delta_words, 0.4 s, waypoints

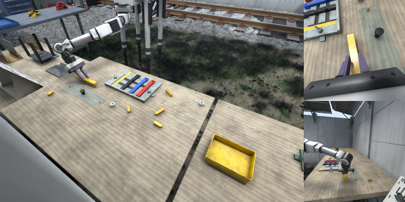R -443 574 812, 55 78 -31, -50 0 -87, 24. Base. Camera 615, 0 70 72, 100 0 0

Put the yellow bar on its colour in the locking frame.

R right 50 up 46 away 7 cw 21 close 23 B500500500
